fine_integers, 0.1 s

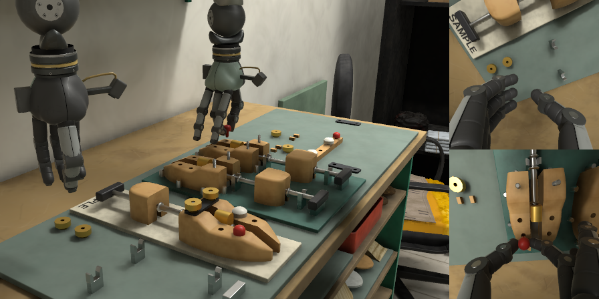R 621 -108 986, -1 0 -100, -1 100 0, 13, tips 0 -16 144, 23 85 143, 0 14 146, -23 80 145. L 597 352 1038, 0 0 -100, -88 47 0, 20, tips 0 19 145, 23 -18 147, 0 -18 147, -23 -18 147. Base. Camera 52 790 1320, 51 -79 -34, -84 -54 1
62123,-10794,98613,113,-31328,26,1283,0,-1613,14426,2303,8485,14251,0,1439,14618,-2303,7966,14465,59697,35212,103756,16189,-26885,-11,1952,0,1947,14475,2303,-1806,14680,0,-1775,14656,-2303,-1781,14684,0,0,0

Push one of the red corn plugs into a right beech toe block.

62253,-10843,98227,90,-31405,-13,53,0,-822,14150,2303,8472,14260,0,165,14102,-2303,7943,14477,59644,35065,103855,16194,-26896,-29,1943,0,1917,14513,2303,-1817,14675,0,-1731,14693,-2303,-1790,14679,3,1,3
